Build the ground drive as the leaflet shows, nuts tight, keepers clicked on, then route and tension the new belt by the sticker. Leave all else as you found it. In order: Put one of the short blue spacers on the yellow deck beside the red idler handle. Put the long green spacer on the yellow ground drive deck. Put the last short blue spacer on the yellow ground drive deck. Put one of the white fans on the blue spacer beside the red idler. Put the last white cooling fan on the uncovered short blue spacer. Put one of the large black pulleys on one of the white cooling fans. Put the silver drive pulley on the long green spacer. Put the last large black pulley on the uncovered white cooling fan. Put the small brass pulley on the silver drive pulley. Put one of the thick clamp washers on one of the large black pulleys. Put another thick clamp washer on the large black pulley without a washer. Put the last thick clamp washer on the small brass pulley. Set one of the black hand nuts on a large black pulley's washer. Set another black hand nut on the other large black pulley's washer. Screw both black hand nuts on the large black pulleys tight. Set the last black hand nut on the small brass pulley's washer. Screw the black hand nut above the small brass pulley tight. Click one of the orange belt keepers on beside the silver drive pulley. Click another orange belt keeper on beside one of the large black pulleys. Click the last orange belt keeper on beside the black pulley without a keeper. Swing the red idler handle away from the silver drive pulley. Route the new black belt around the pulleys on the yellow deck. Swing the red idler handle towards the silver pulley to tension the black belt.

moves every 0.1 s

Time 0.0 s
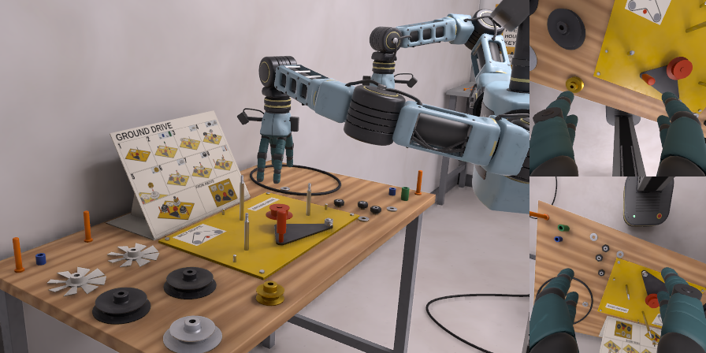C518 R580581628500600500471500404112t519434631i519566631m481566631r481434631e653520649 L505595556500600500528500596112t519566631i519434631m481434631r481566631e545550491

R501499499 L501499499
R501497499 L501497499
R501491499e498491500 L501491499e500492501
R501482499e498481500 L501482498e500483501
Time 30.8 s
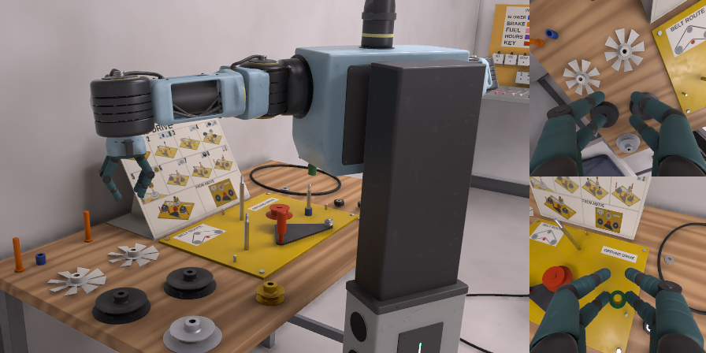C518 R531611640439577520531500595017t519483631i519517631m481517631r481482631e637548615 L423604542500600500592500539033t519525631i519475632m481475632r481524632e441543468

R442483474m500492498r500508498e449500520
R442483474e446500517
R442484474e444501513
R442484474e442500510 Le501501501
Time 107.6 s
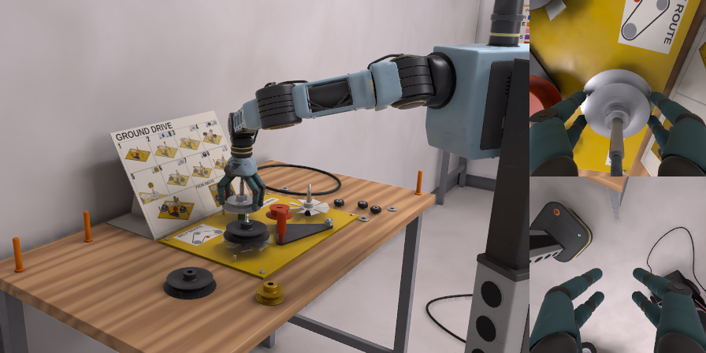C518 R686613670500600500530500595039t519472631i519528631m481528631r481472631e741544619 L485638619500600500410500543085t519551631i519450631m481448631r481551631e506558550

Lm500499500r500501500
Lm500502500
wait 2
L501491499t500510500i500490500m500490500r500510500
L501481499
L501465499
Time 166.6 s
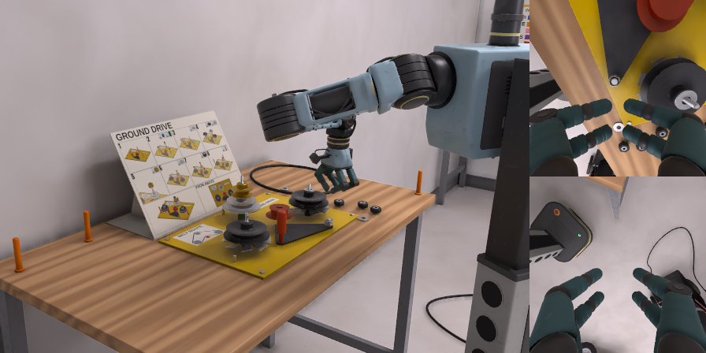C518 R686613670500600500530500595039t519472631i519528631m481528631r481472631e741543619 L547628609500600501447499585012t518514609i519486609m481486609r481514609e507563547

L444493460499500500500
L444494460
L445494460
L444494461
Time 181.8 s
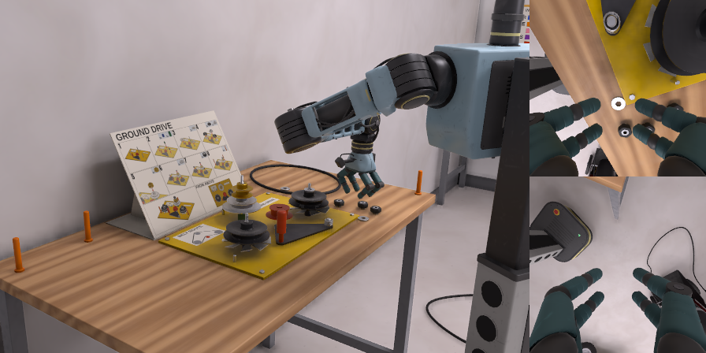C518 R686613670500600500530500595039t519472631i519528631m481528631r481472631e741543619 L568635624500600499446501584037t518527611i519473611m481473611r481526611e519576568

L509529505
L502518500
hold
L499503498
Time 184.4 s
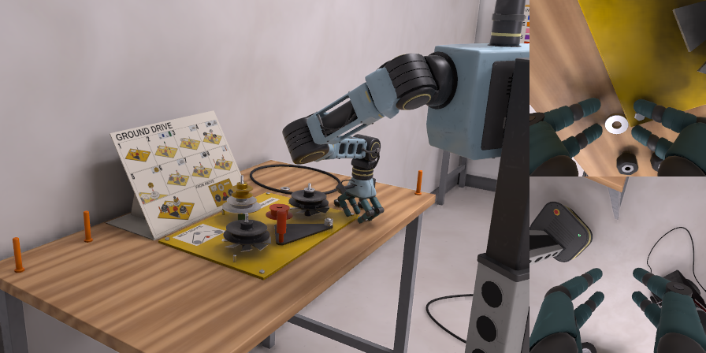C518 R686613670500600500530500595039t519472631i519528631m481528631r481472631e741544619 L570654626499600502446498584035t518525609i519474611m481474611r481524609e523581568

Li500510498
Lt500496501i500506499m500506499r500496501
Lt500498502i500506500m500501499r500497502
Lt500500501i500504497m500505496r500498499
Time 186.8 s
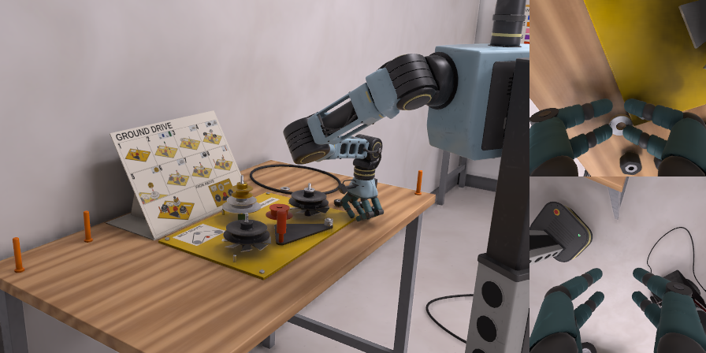C518 R687613670500600500530500595039t519472631i519528631m481528631r481472631e741544619 L571654625499600501447499585012t519515609i519487609m481486610r481514609e523581568

L496481499m500502498
L493464497t500504503
L488450491t500496497m500502498
L479446483499500499500t500493495m500499500
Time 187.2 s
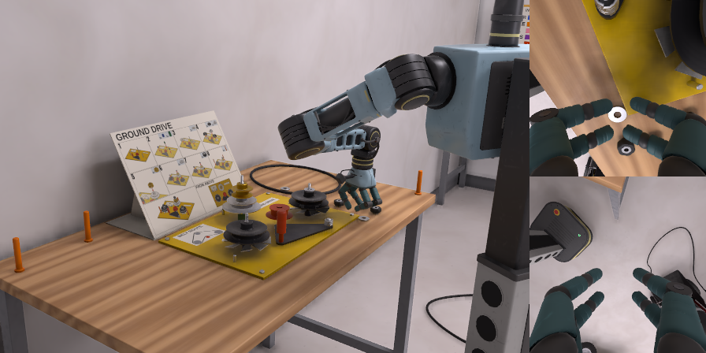C518 R686613670500600500530500595039t519472631i519528631m481528631r481472631e741544619 L569644624500600501447499585018t519521614i519487609m481488608r481514609e519578566

L468451475t500494495
L457461469
L450473465m500499501
L446483462t500499500
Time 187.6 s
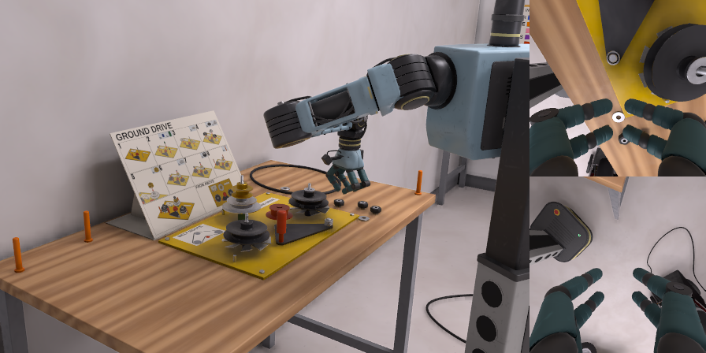C518 R686613670500600500530500595039t519472631i519528631m481528631r481472631e741544619 L558631617500600500447500585012t519515609i519487609m481487608r481514609e510568554

L445490460
L444493459
L444494459
L444493460
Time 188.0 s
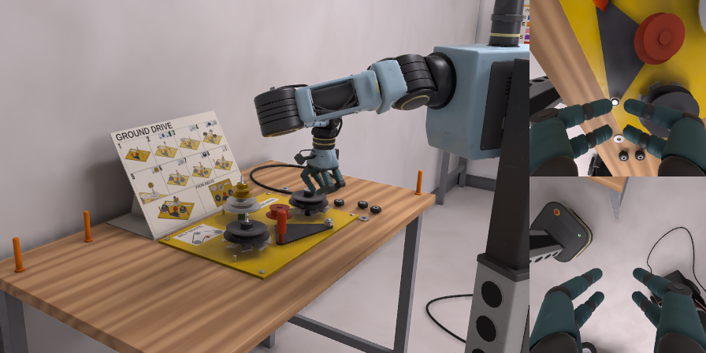C518 R686613670500600500530500595039t519472631i519528631m481528631r481472631e741544619 L539627604501600500447500585011t519514609i519487609m481486609r481514609e505557534

L445494459
L445494460
L444494460500499500500
L444494460
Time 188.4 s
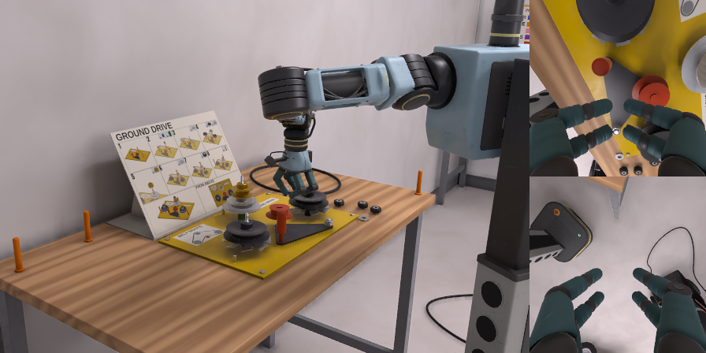C518 R686613670500600500530500595039t519472631i519528631m481528631r481472631e741544619 L517625589501600500447501585011t519514609i519487609m481486609r481514609e507544518

L444494460
L445494460
L446495460e512483479
L447496462e510489484
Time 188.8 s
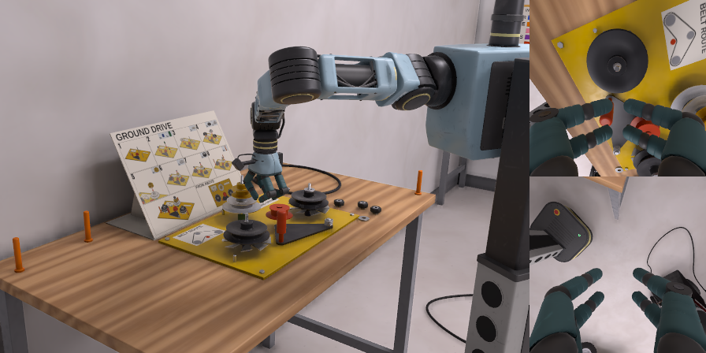C518 R686613670500600500530500595039t519472631i519528631m481528631r481472631e741544619 L498623576501600500446501584011t519514609i519487609m481486609r481514609e511535509

L454501466
L469509477
L484514487
L494511495
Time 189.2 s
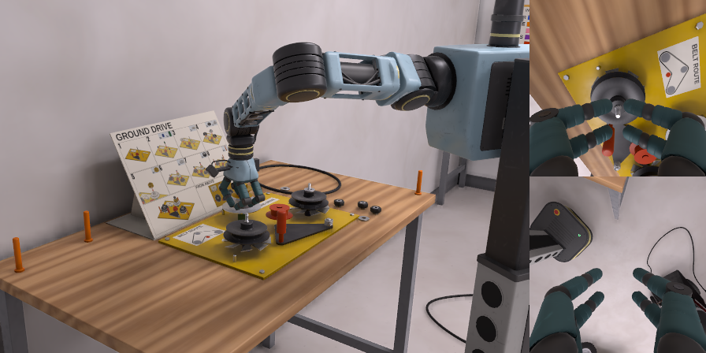C518 R686613670500600500530500595039t519472631i519528631m481528631r481472631e741544619 L486625568501600500446501584011t519514609i519487609m481486609r481514609e513534506

hold
hold
hold
hold
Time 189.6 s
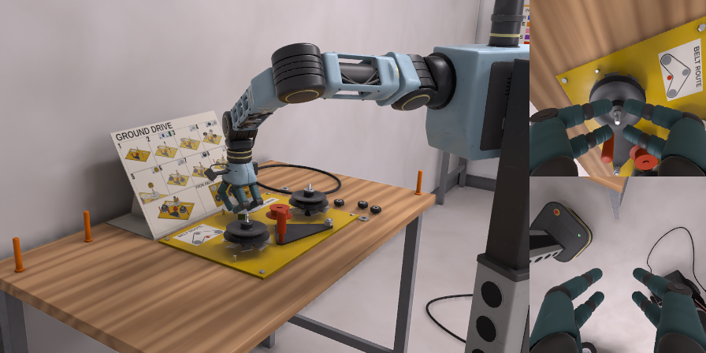C518 R686613670500600500530500595039t519472631i519528631m481528631r481472631e741544619 L485627567501600500446501584011t519514609i519487609m481486609r481514609e512535507

hold
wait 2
L502500500
hold
hold
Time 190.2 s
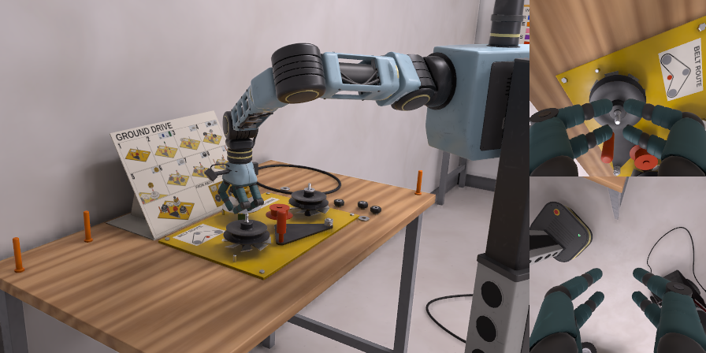C518 R686613670500600500530500595039t519472631i519528631m481528631r481472631e741544619 L485627568501600500446501584011t519514609i519487609m481486609r481514609e512535507

hold
L502492500t500503500i500496500m500497500r500503500
L505485502t500513502i500486502m500487502r500513502
L518483511501500501500i500487502
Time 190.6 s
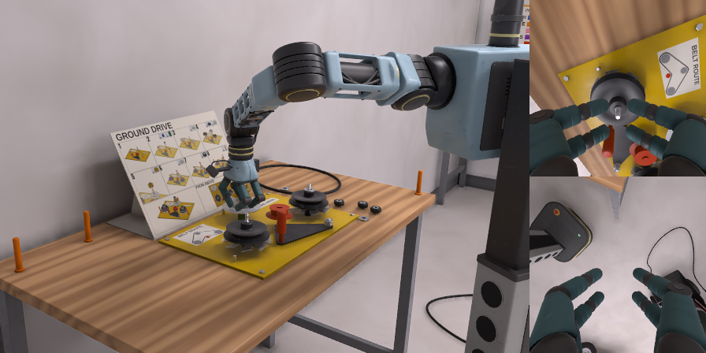C518 R686613670500600500530500595039t519472631i519528631m481528631r481472631e741544619 L486624568501600500446500584025t519521611i519480610m481480610r481520610e513534506

L532488521
L544495530
L550501535
L553505537
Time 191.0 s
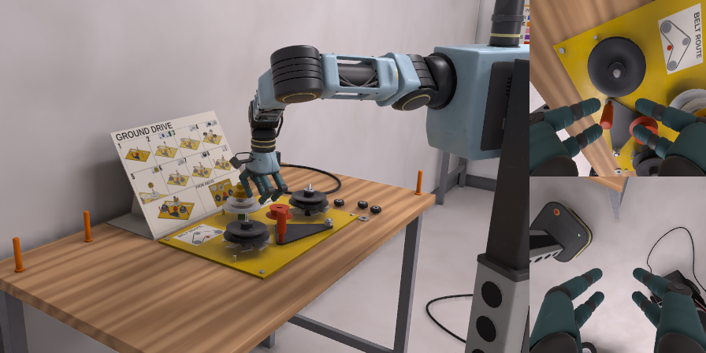C518 R686613670500600500530500595039t519472631i519528631m481528631r481472631e741544619 L498623577500600500446500584037t519527611i519473611m481474611r481527611e511535508

L553507537
L554507536
L554507536
L554507536
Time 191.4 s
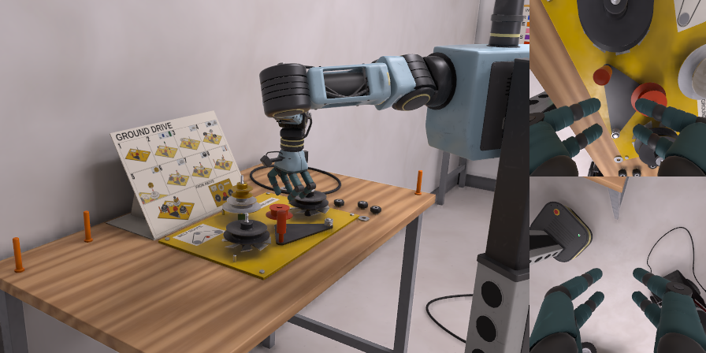C518 R686613670500600500530500595039t519472631i519528631m481528631r481472631e741544619 L519625591500600500446500584037t519527611i519473611m481473611r481527611e507544518

L554507537
L554506537e495534548
L554506537
L553506537
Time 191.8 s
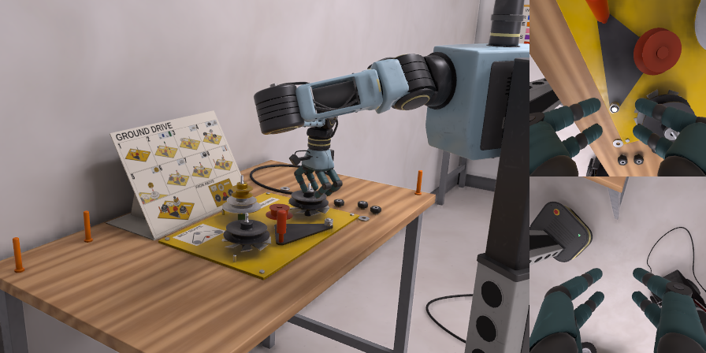C518 R686613670500600500530500595039t519472631i519528631m481528631r481472631e741544619 L538628603500600500446500584037t519527611i519473611m481473611r481527611e505556533

L554507537
L554506537
L554507536
L553508536
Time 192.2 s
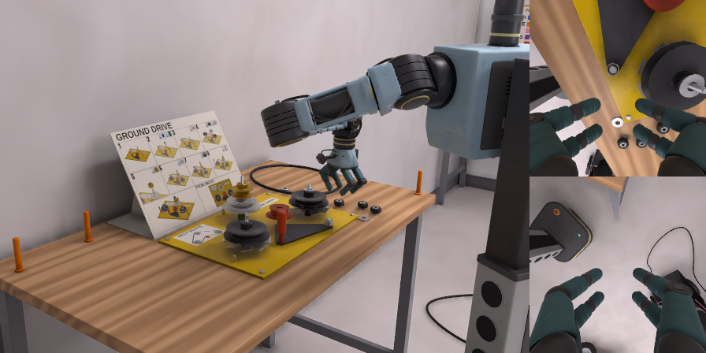C518 R686613670500600500530500595039t519472631i519528631m481528631r481472631e741544619 L554630615500600500446500584037t519527611i519473611m481473611r481527611e510568553

L551512535
L543523529
L534533522
L520535512
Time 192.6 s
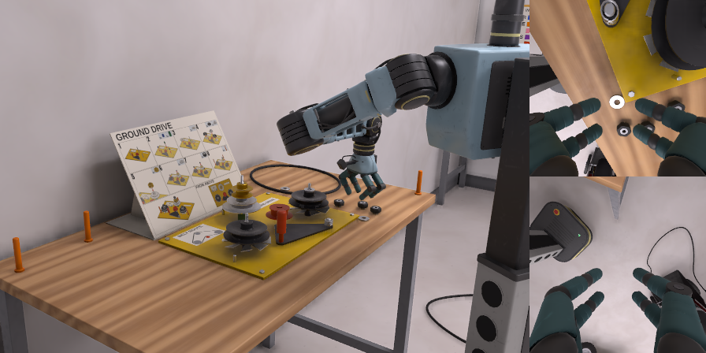C518 R686613670500600500530500595039t519472631i519528631m481528631r481472631e741544619 L571639626500600500446500584037t519527611i519473611m481473611r481527611e520576568

L509529505
L502518500
hold
hold
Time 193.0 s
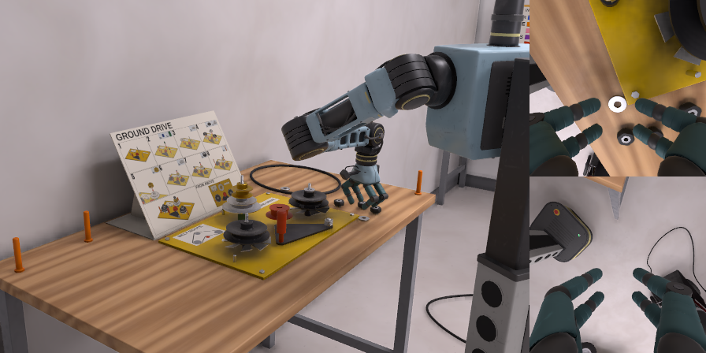C518 R686613670500600500530500595039t519472631i519528631m481528631r481472631e741544619 L572645627500600500446500584037t519527611i519473611m481473611r481527611e523580569

L499500499500500500500
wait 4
L498500499
L498500498
hold
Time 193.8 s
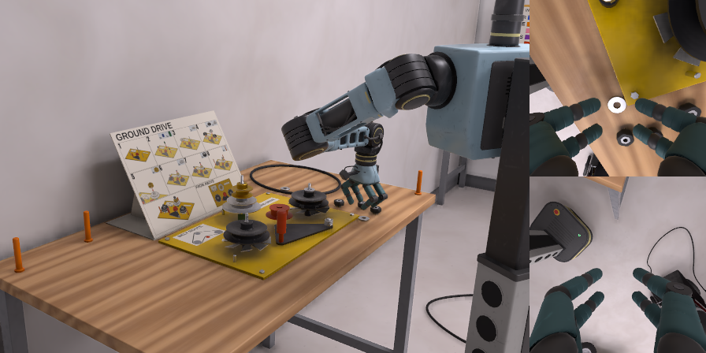C518 R686613670500600500530500595039t519472631i519528631m481528631r481472631e741544619 L572645627500600500446500584037t519527611i519473611m481473611r481527611e523580569

hold
hold
L498505497
L496511495
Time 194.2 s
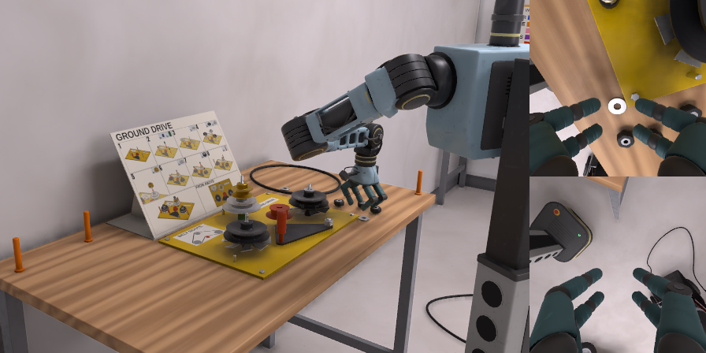C518 R686613670500600500530500595039t519472631i519528631m481528631r481472631e741544619 L572646626500600500446500584037t519527611i519473611m481473611r481527611e522580569

L495520494e499502496
L495525494
L497525496
L498521498
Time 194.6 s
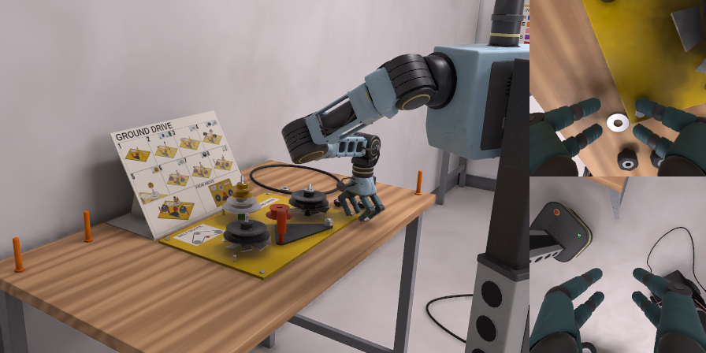C518 R686613670500600500530500595039t519472631i519528631m481528631r481472631e741544619 L570654625500600500446500584037t519527611i519473611m481473611r481527611e523581568

L499513498
Lt500496499i500504498m500504498r500496499
L500509497t500489499i500510498m500510498r500489499
Lt500489500i500510498r500489500
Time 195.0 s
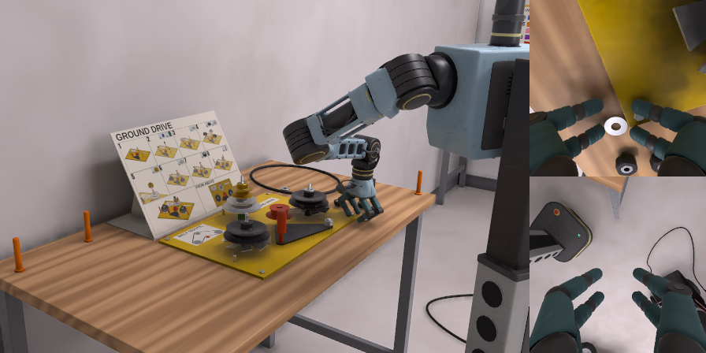C518 R686613670500600500530500595039t519472631i519528631m481528631r481472631e741544619 L570655626499600501446498584024t519519608i519479610m481479610r481520608e523581568

Lt500496501i500506499m500506499r500496501
Lt500497502i500505500m500500499r500497502
Lt500500501i500504498m500505498r500499500
Lt500499501i500505497m500506497r500498499
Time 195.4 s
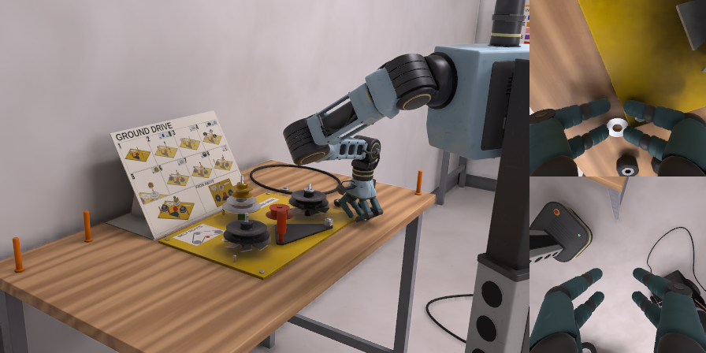C518 R687613670500600500530500595039t519472631i519528631m481528631r481472631e741544619 L570655626499600501446499584013t519514606i519485608m481482609r481514607e523582568

Lt500499501i500504497m500507497r500497499
Lt500499501i500502499m500505498r500499500
hold
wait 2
Lt500502502i500498501m500503499r500501501
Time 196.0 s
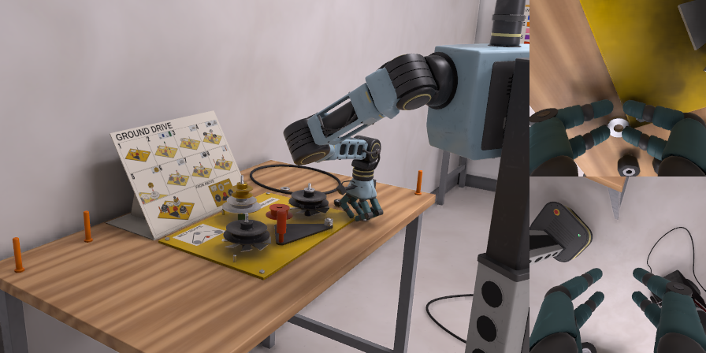C518 R687613670500600500530500595039t519472631i519528631m481528631r481472631e741544619 L570655625499600500446499584009t519513606i519487607m481483609r481513607e523582568

Lt500506504i500494503m500498501r500506503
Lt500512505i500488504m500492502r500512504
Lt500514506i500487504m500490503r500513504
Lt500515506r500514504
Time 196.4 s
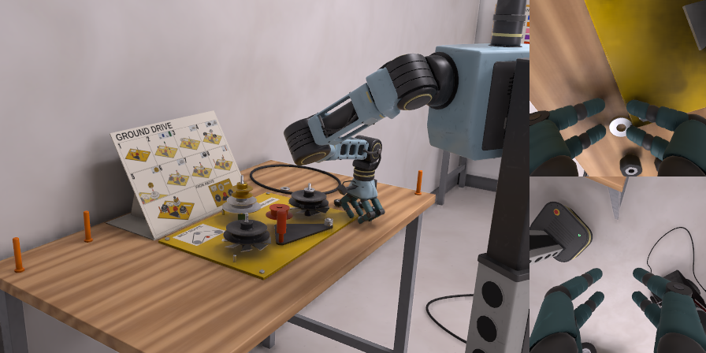C518 R687613670500600500530500595039t519472631i519528631m481528631r481472631e741544619 L571655625499600500446499584022t519517607i519478610m481478610r481518608e523582568

Lt500515506i500495501m500495501r500513504
Lt500515506r500513504
Lt500514506r500514504
Lt500514506r500514505
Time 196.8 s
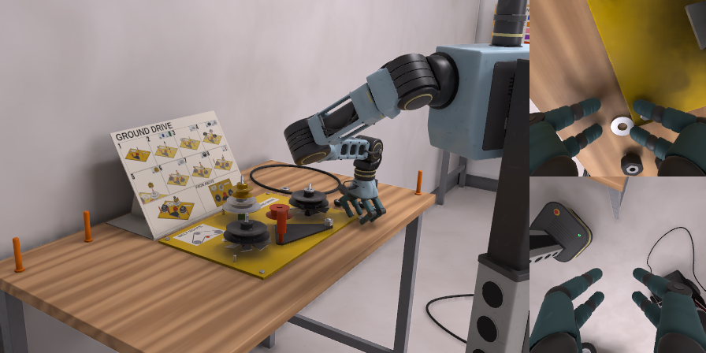C518 R687613669500600500530500595039t519472631i519528631m481528631r481472631e741544619 L571655624499600501446498584034t519524608i519473611m481473611r481523608e523582567

Lt500514507r500514505
Lr500514506
Lt500514507r500514506
Lt500514506r500514505
